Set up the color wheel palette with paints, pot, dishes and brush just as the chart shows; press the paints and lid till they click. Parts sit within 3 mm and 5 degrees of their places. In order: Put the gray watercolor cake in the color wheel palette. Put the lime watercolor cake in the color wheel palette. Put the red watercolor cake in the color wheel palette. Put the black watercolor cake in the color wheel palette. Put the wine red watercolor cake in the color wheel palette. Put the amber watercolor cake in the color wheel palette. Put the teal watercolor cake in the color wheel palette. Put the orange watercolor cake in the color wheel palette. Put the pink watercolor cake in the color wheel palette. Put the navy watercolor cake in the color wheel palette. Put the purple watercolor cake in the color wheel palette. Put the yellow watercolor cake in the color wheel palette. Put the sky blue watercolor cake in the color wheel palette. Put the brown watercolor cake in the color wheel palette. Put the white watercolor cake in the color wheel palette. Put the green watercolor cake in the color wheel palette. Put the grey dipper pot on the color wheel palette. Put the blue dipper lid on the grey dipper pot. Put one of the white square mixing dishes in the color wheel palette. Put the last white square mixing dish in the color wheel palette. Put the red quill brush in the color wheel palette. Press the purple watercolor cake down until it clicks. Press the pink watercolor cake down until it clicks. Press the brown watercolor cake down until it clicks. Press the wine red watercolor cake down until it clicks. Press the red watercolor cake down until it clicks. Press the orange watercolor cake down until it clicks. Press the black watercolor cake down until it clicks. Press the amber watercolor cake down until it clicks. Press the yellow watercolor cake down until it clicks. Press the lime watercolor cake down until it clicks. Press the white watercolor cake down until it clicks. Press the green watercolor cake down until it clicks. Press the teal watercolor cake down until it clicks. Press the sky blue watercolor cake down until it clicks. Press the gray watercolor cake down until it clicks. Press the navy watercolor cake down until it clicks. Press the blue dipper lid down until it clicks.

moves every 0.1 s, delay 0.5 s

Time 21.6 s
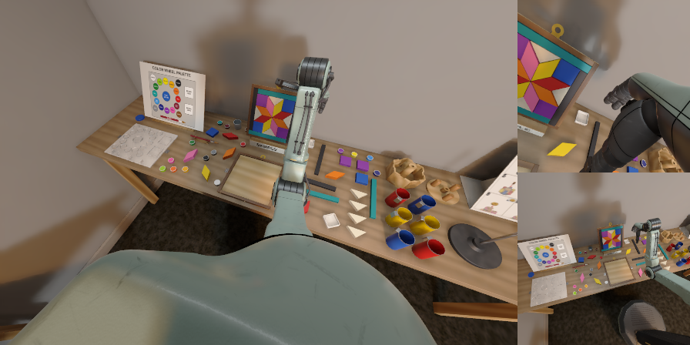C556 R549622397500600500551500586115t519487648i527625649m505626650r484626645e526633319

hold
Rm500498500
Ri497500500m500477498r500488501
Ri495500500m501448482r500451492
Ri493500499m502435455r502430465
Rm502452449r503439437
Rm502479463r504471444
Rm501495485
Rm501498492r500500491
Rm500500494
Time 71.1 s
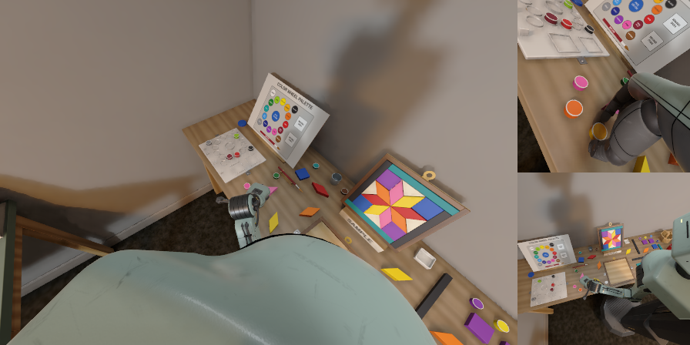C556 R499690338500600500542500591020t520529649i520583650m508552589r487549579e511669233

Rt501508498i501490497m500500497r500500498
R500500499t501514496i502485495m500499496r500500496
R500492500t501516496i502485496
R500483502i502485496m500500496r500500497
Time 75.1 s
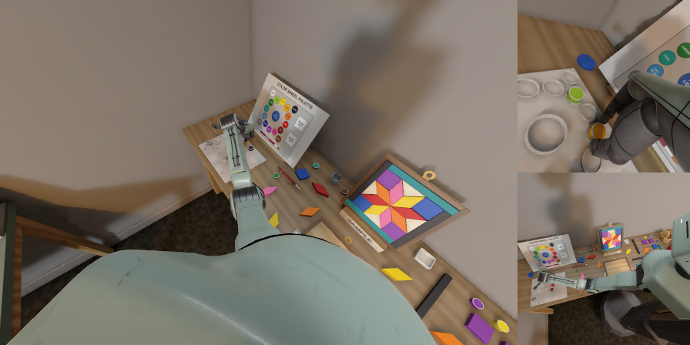C556 R483685427500600500542500591019t519529649i520580651m508554576r486552568e493639314

R544499455499510500500
R545501454499509500500m500500502r500500501
R545501454499508499500
R546501454498507499500
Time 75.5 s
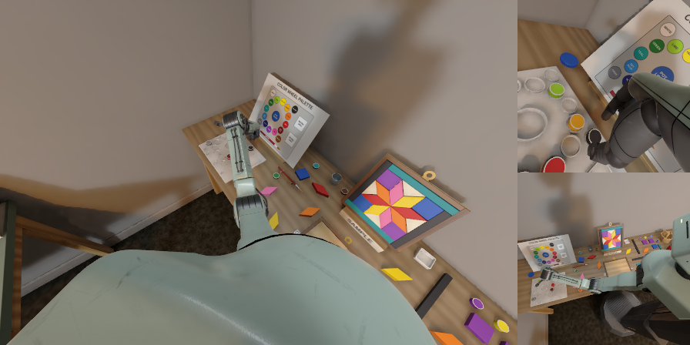C556 R491677418500600501549499587027t520524649i519588650m508553585r486549577e495644310

R547501455498506500500m500500501
R550500459499506500500
R553500465499505499500
R556501476499504499500
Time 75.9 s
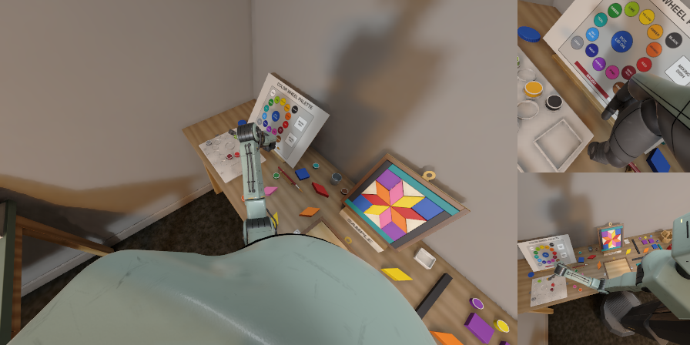C556 R512676396500600502562499578027t520524649i520588650m508552589r487548580e504657291

R557501488499503500500
R558500502499502499500
R557500515499502499500
R552503526
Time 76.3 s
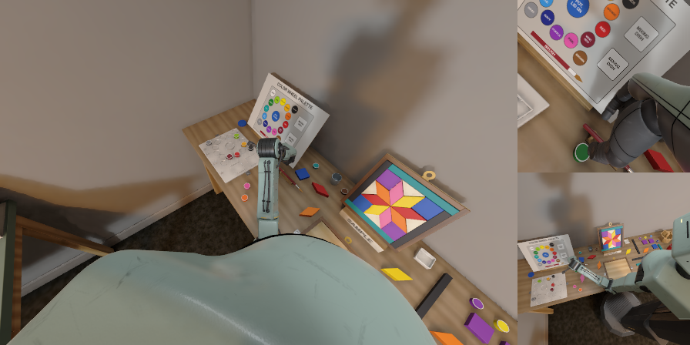C556 R534676378500600501568500573027t520524649i520588650m508552589r486548580e511663278

R546506532
R535510530501500499500
R524514523
R513515513
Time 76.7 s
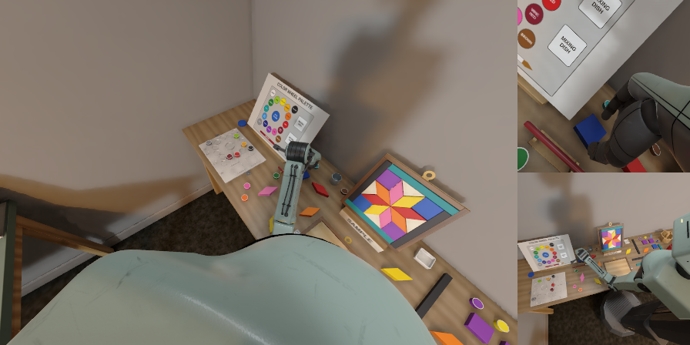C556 R556676376499600500570500571027t520524649i520588650m508552589r486548580e517663279

R504512506
R500508501
R499503500
hold
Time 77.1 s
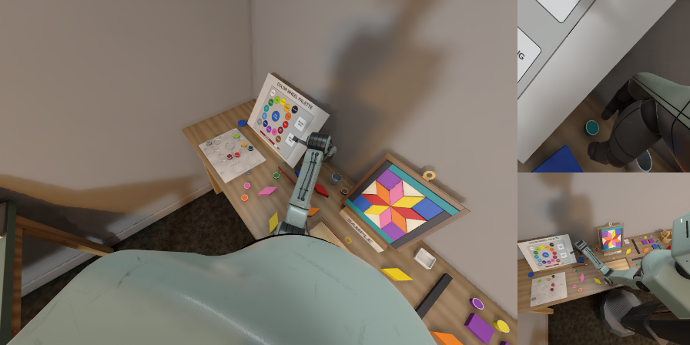C556 R575681389499600499571501571027t520524649i520588650m508552589r486548580e527655291

hold
R500509501t500502500i500499500
R499518501t500505500i500496500
R499516501
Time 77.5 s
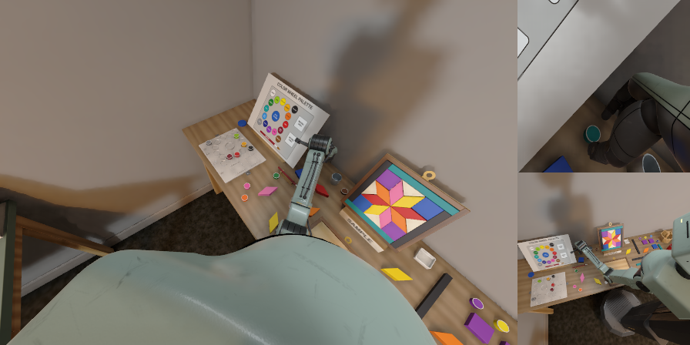C556 R576685391500600500571500570027t520524649i520588650m508552589r486548580e528655291

R500508501t500504500i500496500
R500503500t500504500i500496500
Ri500496500
Rt499504500i500496500
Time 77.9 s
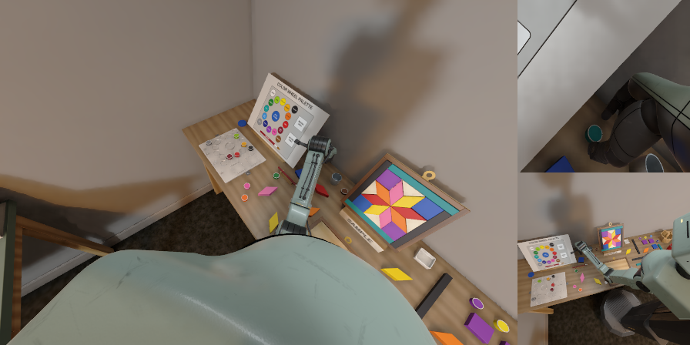C556 R576687391500600500571500570026t520525649i520588650m508552589r486548580e527656291

R500501500t500504500i501495500
Rt500504500i501495500
Rt500504500i501495500
R500500500t500502499i500497499
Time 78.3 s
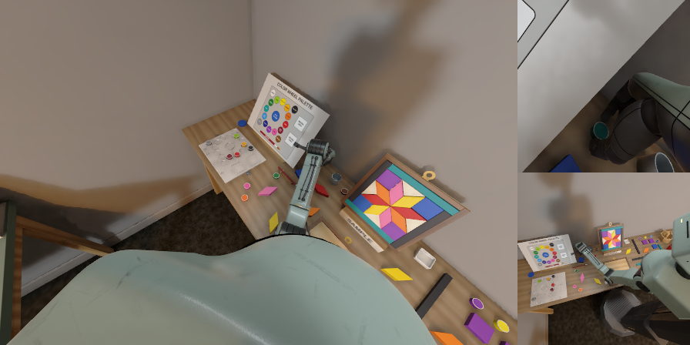C556 R576691391500600500571500570018t520531649i520583650m508552589r486548580e527656290

R500493500t501508498i501491498m500500497r500500497
R499485498t501513496i501486496m500500496r500500496
R494476493t501515496i502486496
R486473486500501500500t501515496i502486496m500500496r500500496
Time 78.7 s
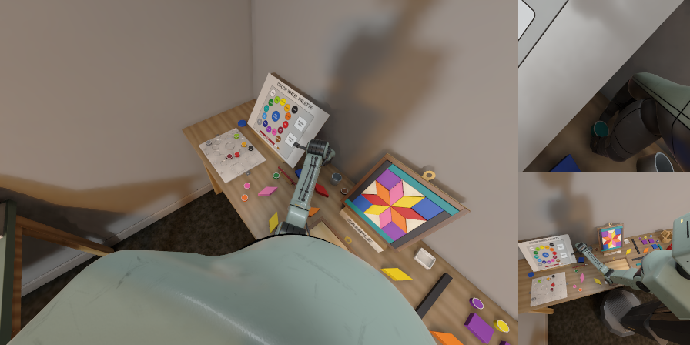C556 R576690391500600500571500570013t520534649i521581650m508552589r486548580e527656290

R475476477500502500500m500500496
R465483471m500500496r500500497
R454491471499499500500t502515496m500500496r500501497
R445497474499497501500
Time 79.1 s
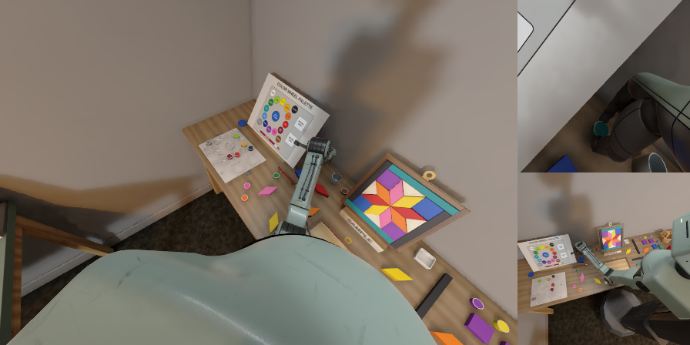C556 R575684390500600500571500570011t519535648i520579650m508552586r487548576e527656290

R440500484498493501500m500500496r500501497
R438501496498490500500
R439501510499488501500m500501497r500501497
R441501520499486501500
